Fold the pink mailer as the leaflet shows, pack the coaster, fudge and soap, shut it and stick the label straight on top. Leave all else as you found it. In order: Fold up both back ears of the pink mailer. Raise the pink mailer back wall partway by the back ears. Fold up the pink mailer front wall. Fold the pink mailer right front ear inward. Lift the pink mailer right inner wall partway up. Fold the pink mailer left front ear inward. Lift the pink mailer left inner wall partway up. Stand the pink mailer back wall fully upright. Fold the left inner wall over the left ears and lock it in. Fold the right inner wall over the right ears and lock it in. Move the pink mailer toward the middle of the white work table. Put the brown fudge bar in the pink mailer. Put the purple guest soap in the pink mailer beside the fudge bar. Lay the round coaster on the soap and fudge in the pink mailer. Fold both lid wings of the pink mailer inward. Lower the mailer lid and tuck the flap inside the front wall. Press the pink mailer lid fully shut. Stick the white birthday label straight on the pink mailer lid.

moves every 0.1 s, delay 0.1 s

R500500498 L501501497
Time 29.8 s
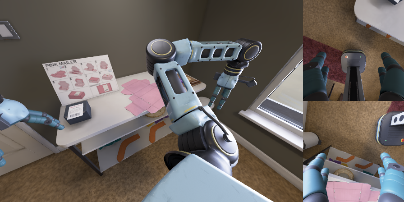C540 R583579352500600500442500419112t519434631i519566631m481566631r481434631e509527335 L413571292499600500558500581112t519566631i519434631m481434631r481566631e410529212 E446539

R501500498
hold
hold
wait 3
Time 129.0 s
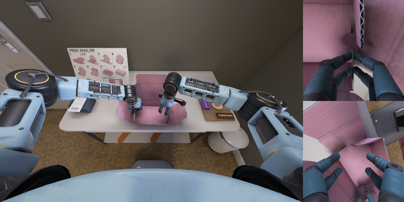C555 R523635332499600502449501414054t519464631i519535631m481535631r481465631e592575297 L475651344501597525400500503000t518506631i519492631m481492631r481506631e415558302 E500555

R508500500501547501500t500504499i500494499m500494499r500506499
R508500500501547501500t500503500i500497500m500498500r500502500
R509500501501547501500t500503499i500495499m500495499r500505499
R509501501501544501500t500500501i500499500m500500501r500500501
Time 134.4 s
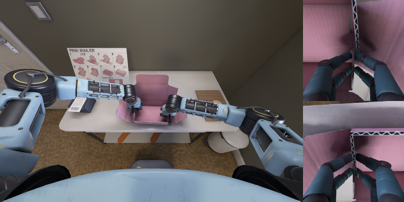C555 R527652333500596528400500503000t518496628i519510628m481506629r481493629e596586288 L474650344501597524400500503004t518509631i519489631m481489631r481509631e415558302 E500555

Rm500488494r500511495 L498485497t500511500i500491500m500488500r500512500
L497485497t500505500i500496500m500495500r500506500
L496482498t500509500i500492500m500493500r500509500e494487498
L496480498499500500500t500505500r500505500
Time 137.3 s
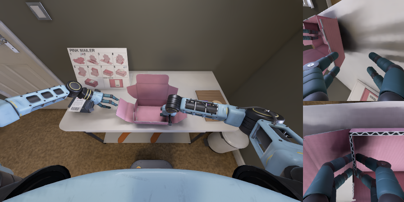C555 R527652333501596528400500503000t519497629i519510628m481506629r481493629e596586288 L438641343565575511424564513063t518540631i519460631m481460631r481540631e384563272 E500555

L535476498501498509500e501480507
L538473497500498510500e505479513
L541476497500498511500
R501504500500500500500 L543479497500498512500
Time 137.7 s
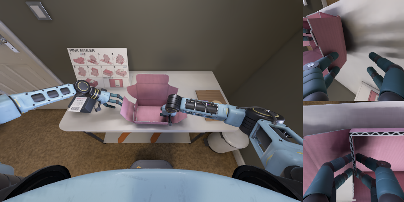C555 R527652333501596528400500503000t519496629i519510628m481506629r481493629e596586288 L448637343557581513418556512063t518540631i519460631m481460631r481540631e385559275 E500555

R501507500503500500500 L545484497501498513500
R501510500507500500500 L546489497501498513500
R502511501 L544495498500498512500
R502509501 L539499498500498511500i500498500e530486530
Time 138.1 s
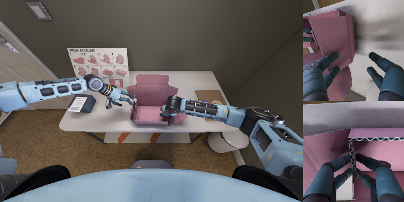C555 R527653333501595532400500503000t518496628i519510628m481506628r481493629e596587288 L463631342544588515410543510063t518540631i519461631m481460631r481540631e390553283 E500555

Rt500512493i500480489m500479487r500522487 L526501499500498507500
L513501500
hold
R502507501499500499500 L501500500500500500500i500497500
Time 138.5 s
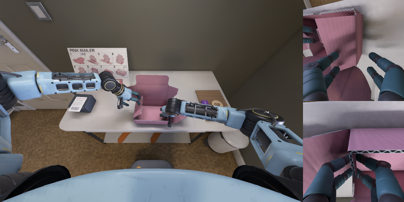C555 R527653333500594535400499503000t518497628i519510628m481506628r481493628e596587287 L473631342535592516406534509063t518540631i519461631m481460631r481540631e398549291 E500555

hold
hold
R502509501t501515491i500476486m500474484r500525484 L511510500500500498500
R502511502t501518488i500472481m500470479r500530479 L519521500500501496500
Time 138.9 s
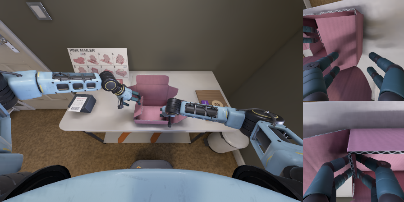C555 R527653333501594535400500503000t518497628i519510628m481506628r481493628e597587288 L473631342535592516406534509063t518540631i519461631m481460631r481540631e398549292 E500555

Rt501519488i500471480m500469478 L521530500500501495500
Rr500530479 L517532500501501495500i500499500
L510528500504500500500t500494499i500509499m500509499r500491499
L506522500507499505500t500487498i500521497m500520497r500480497
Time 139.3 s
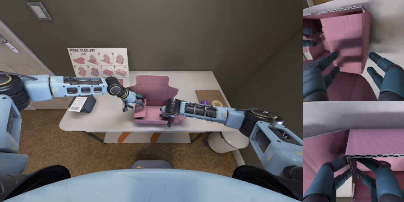C555 R526654334501594535400499503000t518497628i519509628m481506628r481494628e596587288 L479639342540590515408539510064t518540631i519460631m481460631r481540631e402554295 E500555

L502515499510498508500t500478496i500534492m500533492r500467492
L501510499511497509500t500479496i500533491m500531491r500469491
L500508499512497508500t500492499i500513497m500511497r500484496
L500505498512497508500t500497501i500504500m500501501r500493499e503502502
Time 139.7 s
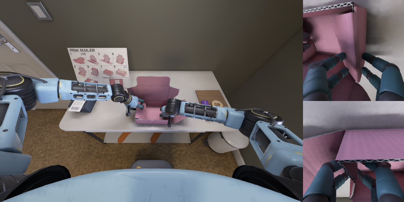C555 R527654334501594535400500503000t518497628i519509628m481506628r481494628e596587288 L480646342533591525406531511023t518521628i519482628m481487626r481521629e405556296 E500555

L500503497513498507500t500504501i500495502m500493503r500502501e504505502
L499503497512498507500i500495501r500504501
L498502498512497506500t500503500i500495501m500495501r500504501
L498502498512497505500t500504503i500495503m500492504r500504502
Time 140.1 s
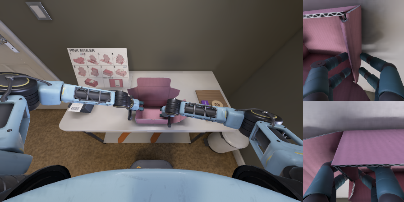C555 R527654334501594535400500503000t517497628i519509628m481506628r481494628e596587287 L479647341524589539403521512024t518521629i519481628m481486627r481520629e406557297 E500555

L497502498512497505500t500500502i500502502m500498503r500497501
L497501498512497505500t500494500i500511499m500507500r500489498
L497501498512497505500t500485495i500525491m500522491r500476491
L497501498512496505500t500484494i500528488m500524489r500476489
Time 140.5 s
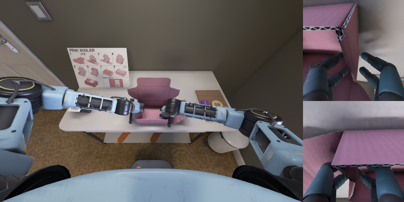C555 R526654334501594535400500503000t517497628i519509628m481506628r481494628e596587287 L478647341517584552402513511029t518522630i519477631m481483630r481519630e406561296 E500555

L495502499511497504500t500487494i500529486m500522488r500479489
L494501499510498503500t500489495i500531484m500524486r500475486
L493500499510499502500t500487494i500534480m500527482r500472482
L493499499510499501500t500488495i500533481
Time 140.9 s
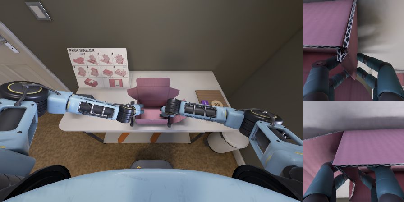C555 R526654334500594535400499503000t517497628i519510628m481506628r481494628e595587287 L477648340512577562401508509013t518512626i519482629m481490628r481512628e406565296 E500555

L492499500510499500500r500473483
L493498500510500500500t500490496
L493499501m500528481
Lt500491496
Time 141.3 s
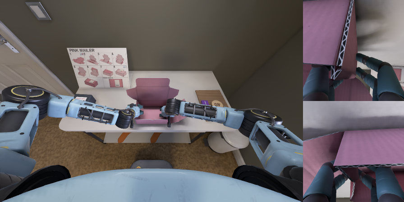C555 R526654334500594535400499503000t517497628i519510628m481506628r481494628e596587287 L476648340512571570401508510011t518510626i519483629m481490628r481511628e405568295 E500555

hold
hold
hold
L497503500503496503500t500496500i500526488m500521488r500481489
L499508498503492505500t500500501i500520492m500516491r500486492e517510507
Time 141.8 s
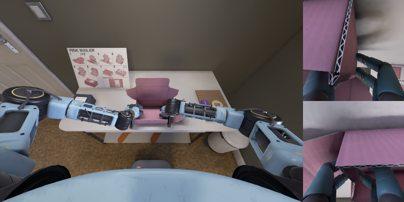C555 R526654334500594535400499503000t517497628i519510628m481506628r481494628e595587287 L476647340512569571401507510011t518510626i519483629m481490628r481511628e405568294 E500555

L501512497502491506500t500503502i500516494m500512494r500490495e522512509
L501517496501492506500t500503501i500511496m500509495r500492496
L500520496t500503501i500505499m500506496r500494497
L499521497500497503500i500501501m500504498r500495498
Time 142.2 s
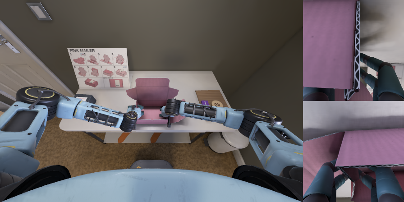C555 R526655334500594535400499503000t517497628i519510628m481506628r481494628e596588288 L477650340503568573400503501011t518514628i519487627m481491627r481512628e411571297 E500555

Li500504500m500502500r500496499
L499513499t500501500i500501500m500501500r500497499
Lt500502500r500497499
Lt500497500i500504499m500505499r500493498
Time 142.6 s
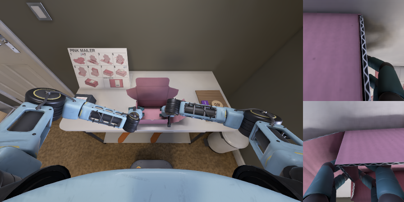C555 R526655334500594535400499503000t517497628i519510628m481506628r481494628e596588288 L477653339499570571400500498010t518515628i519490628m481491627r481514628e413573298 E500555

hold
Li500503500m500504500r500493499
Lt500498500
hold
L498506501t500499500
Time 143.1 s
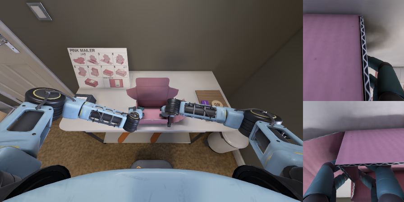C555 R526654334500594535400499503000t517497628i519510628m481506628r481494628e596588288 L477653339499571571400500498007t518514629i519491628m481492628r481514629e413573298 E500555

L498503501
hold
L499503501
hold
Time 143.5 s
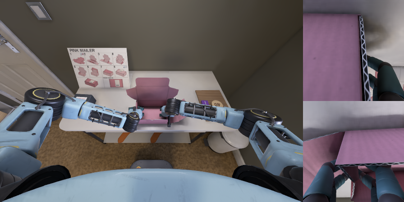C555 R526654334500594535400499503000t517497628i519510628m481506628r481494628e596588288 L477653339499570571400500498007t518514629i519491628m481491629r481513629e413573298 E500555

Lr500494498
hold
Rt502516490i500473483m500471481r500527482
R504505498t502511494i500480489m500478487r500521488
R504503498t501507496i500486493m500485492r500514493
R504500498t500503499i500495498m500495498r500505498
R503498499t500499500i500501500m500501500r500499500
R503497499t500497500i500502500m500503500r500497500
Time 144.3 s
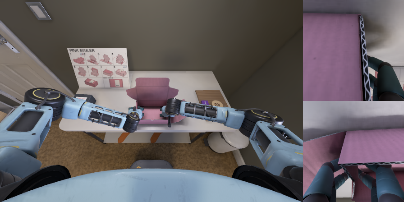C555 R527654333501594535400500503000t517496629i519511629m481507629r481493628e596587287 L477653338499570571400500498007t518514629i519491628m481491629r481513629e413573297 E500555

R502496500t500500499i500499499m500500499r500500499
R501495500500500500500t500499500i500501500m500501500r500499500
R500496500t500492500i500506500m500505500r500495500
R500496500t501486502i500511502m500511502r500488502
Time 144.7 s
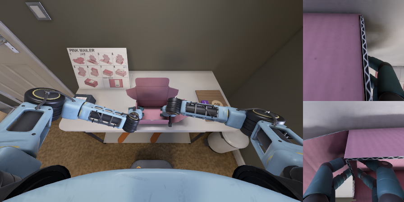C555 R527653333501594534400500503002t517494628i519513629m481509629r481491628e596587287 L476653338499570571400500499007t518514629i519491628m481491629r481513629e413573297 E500555

R501496500m500509502
R501495499t501489502i500508502m500510502r500490502
R501494499t501492501i500506501m500509501r500492501
R501493499r500494501
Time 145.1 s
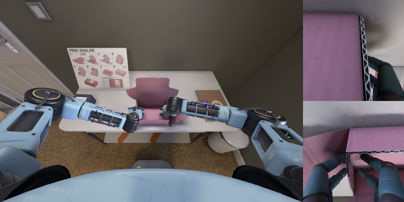C555 R528651333501594534400500503027t518479630i519523631m481519631r481479630e597586287 L477653338499570571400500499007t518514629i519491628m481491629r481513629e413573297 E500555

R501491500t500494500i500505500m500507500r500494500
R502487501497499500500r500495500
R502482501494499500500t500494500i500505500m500506500r500494500
R503473503490498500500
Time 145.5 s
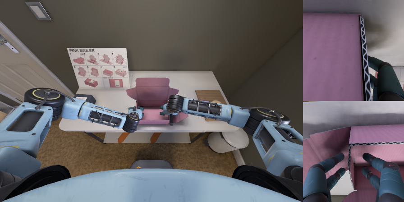C555 R528648333501594533400500502039t518473631i519528631m481527631r481473631e598585287 L477653338499570571400500499007t518514629i519491628m481491629r481513629e413573297 E500555

R504466504487498500500t500495500i500505500m500505500r500495500
R511464505486497503500
R519466506489496507500t500496500i500504500m500504500r500496500 Lm500504498
R534469509494496514500
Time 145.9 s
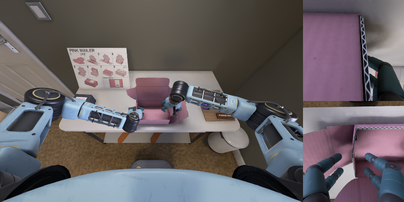C555 R531637334498598519400498500048t518468631i519532631m481532631r481468631e599580289 L477653338499570571400500499007t518514629i519491628m481491629r481513629e413573297 E500555

R546472511498496519500t500497500i500504500m500504500r500496500
R555473513500496523500
R557475513501496523500t500496500i500504500m500504500r500496500
R556482512502497520500e532478459
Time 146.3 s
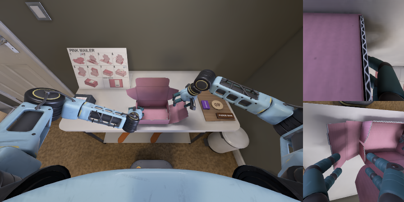C555 R546627338475596515403475495055t518465631i519536631m481535631r481465631e612573279 L476653338499570571400500499007t518514629i519491628m481491628r481513629e412573297 E500555

R552493510502498516500t500496500i500504500m500504500r500496500
R544506506501499510500
R534515502m500503500
R520514500
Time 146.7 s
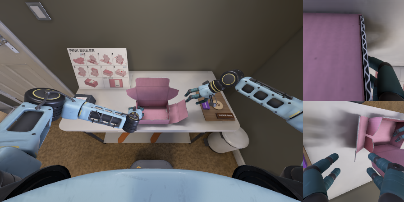C555 R563625342457589515410458492062t518461631i519539631m481539631r481461631e621567267 L476653338499570571400500499007t518514629i519491628m481491628r481513629e412573297 E500555

hold
hold
R499500499
hold
R500502499
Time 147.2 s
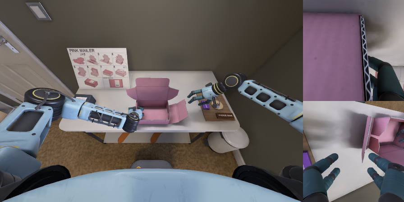C555 R567628342457589515410458492063t518460631i519540631m481540631r481461631e622567265 L476653338499570571400500499007t518514629i519491628m481491628r481513629e412573297 E500555

R502514498
R504529497500501500500
R499538497
R491537497
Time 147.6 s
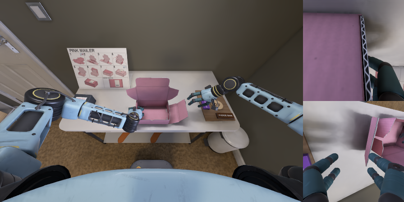C555 R568634341457589515410458493063t518460631i519540631m481540631r481461631e622568265 L476653338499570571400500499007t518514629i519491628m481491628r481513629e412573297 E500555

R479516498500500498500
R470493499
R463478499501501497500
R460475500501501497500
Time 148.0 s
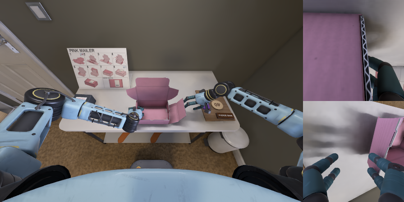C555 R561638341459590515409459493063t518460631i519540631m481540631r481461631e620572267 L476653338499570571400500499007t518514629i519491628m481491628r481513629e412573297 E500555

R457478500500501497500
R455482500500500497500e486504523
R454488500500500497500
R454494499500500497500
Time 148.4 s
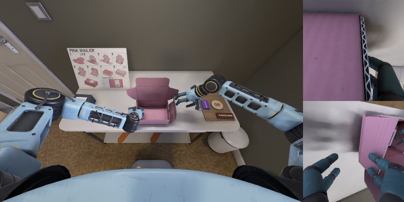C555 R546631341462591516407463494063t518460631i519539631m481540631r481461631e617573273 L476653338499570571400500499007t518514629i519491628m481491628r481513629e412573297 E500555

R456499499500501497500
R460502499
R473502500i500502500
hold
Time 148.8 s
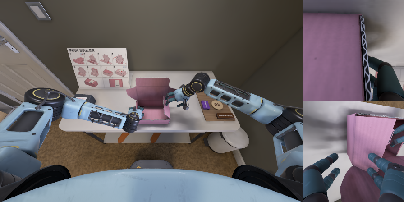C555 R532631341465592517406466494062t518460631i519539631m481540631r481461631e610576281 L476653338499570571400500499007t518514629i519491628m481491628r481513629e413573297 E500555

Ri500503500
R499500499i500503501
hold
R498502499i500503501
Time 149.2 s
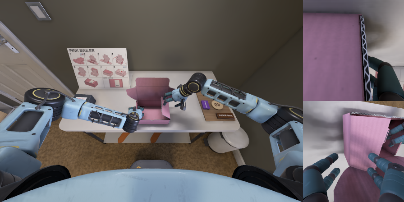C555 R530631341465592517406466494063t518460631i519540631m481540631r481461631e608577283 L476653338499570571400500499007t518514629i519491628m481491628r481513629e412573297 E500555

R490511500500499502500
R482521500500499504500i500502500m500499500
R480529500501499505500
R484531500502499504500t500503500i500498499m500497500r500503500
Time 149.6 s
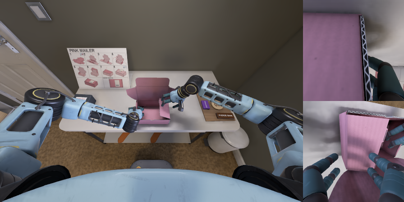C555 R526635341462591516407463493064t518460631i519540632m481540631r481461631e606579283 L476653338499570571400500499007t518514629i519491628m481491628r481513629e412573297 E500555

R490527499504500499500t500506500i500493499m500492500r500509500
R495521499507502494500t500512499i500482498m500482498r500519498
R498514498510503491500t500521496i500469493m500469493r500531493
R499510498511503491500t500515497i500476495m500478495r500523495
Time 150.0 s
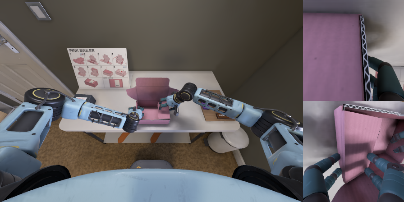C555 R524644341464591521407465492050t518467630i519534631m481529630r481468630e603584283 L476653338499570571400500499007t518514629i519491628m481491628r481513629e412573297 E500555

R498508497511502492500t500515497i500480495m500483495r500523494
R497506497511502493500t500508499i500493499m500495499r500514497 Lm500503499
R497505496512502494500t500500501i500502501m500503502r500502500
R496503496512502494500t500497501i500505501m500506502r500497500 Li500501499
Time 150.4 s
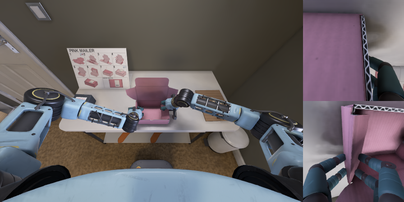C555 R525647341475590535403476491022t518478628i519516628m481510626r481478629e603585282 L476653338499570571400500499007t518515629i519492628m481492628r481514629e412573297 E500555

R497503496512502494500r500498500
R500502497512503494500t500499501i500502502m500505503r500501501
R502502497512503495500t500506500i500490499m500494500r500512498
R503502498511504495500t500515497i500478493m500482494r500524493 Li500501500
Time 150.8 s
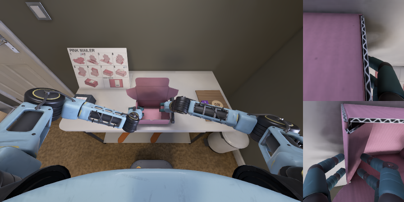C555 R525647340482586548402484491031t518474630i519522629m481516628r481475630e603587281 L476653338499570571400500499007t518515629i519491628m481491628r481514629e413573297 E500555

R503501498511503495500t500523492i500467484m500470484r500535484e498505498
R502500498511503495500t500522490i500468482m500472482r500535481
R502500498511503496500t500518492i500471483m500479486r500532482
R502499498511502497500i500472484m500478486r500530483
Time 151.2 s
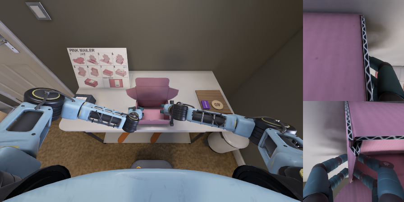C555 R526648340489580559401491493014t518484628i519514628m481506626r481483629e602589280 L476653338499570572400500499007t518515629i519491628m481491628r481513629e412573297 E500555

R503499498510501499500i500472484m500477485r500530483
R503499499510500500500m500476484r500530482
R504499499510500500500
R504499499510500500500t501513495m500475482
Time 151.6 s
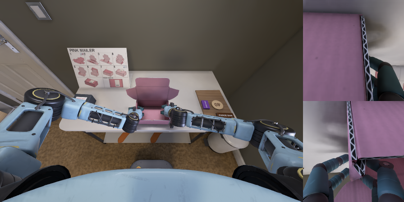C555 R527648340491573567400493494011t518486627i519513628m481507627r481485629e603591278 L477652339500569572400500499007t518514629i519491628m481491628r481513629e413573297 E500555

R504499500
R503499501505500500500t500512496i500472483m500474481r500528483 Li500502499m500505498
R503499501
hold
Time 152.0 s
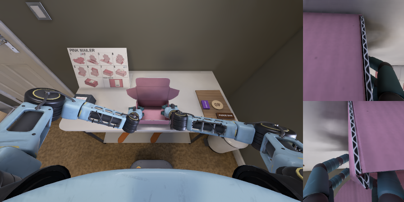C555 R528647339490569572400493493011t518486626i519513628m481507627r481486629e604592276 L477652339500569572400501499007t518514629i519491628m481491629r481512629e413573298 E500555

hold
R502504499502503497500t500506499i500479490m500481488r500521489
R502509498502505495500t500502500i500484493m500486491r500516492
R502513497502507494500t500500502i500488496m500489494r500512495
R502516496501506495500t500498501i500492497m500492495r500509496
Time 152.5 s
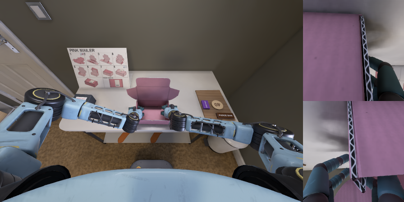C555 R528648339493569572400495495011t518486627i519513628m481507627r481486629e602593277 L477652339500569572400500499007t518514629i519491628m481490629r481512629e413573297 E500555

R502519495t500498501i500495499m500494497r500507497 Li500502499m500505498
R502520496500502498500t501498501i500498500m500495498r500505498
R503516498t501498501i500500501m500496498r500504498
Rt500499500i500499500m500499500r500503499
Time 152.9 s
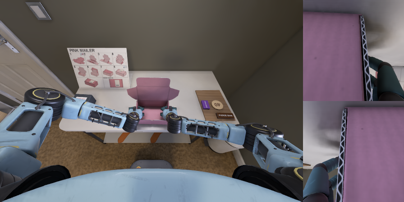C555 R528652339500568573400499501011t518483629i519510627m481507627r481485629e599596277 L477653339500570571400500499008t518514629i519490628m481490629r481512629e413573298 E500555

Ri500501501m500501501
Rt500505499i500495499m500496500r500508498
Ri500496499
hold
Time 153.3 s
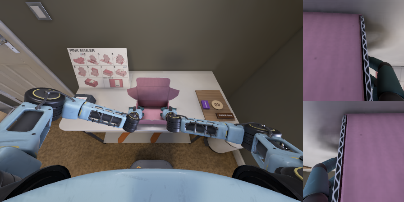C555 R528653338501571570400500502011t518483629i519510628m481507627r481484629e598596278 L477653339500570571400500499007t518514629i519490628m481490629r481512629e413573298 E500555

Ri500498500
R502507499t500503499i500497499m500494498r500509497 L498503500t500498499i500504498m500507497r500493497
R502503499t500505498i500495498m500492497r500511496 L499499499503501501500t500497498i500507497m500509496r500491496
R502498498 L499495499t500496499m500510496
R503493497i500495498 L499490498503502500500t500497499r500491496
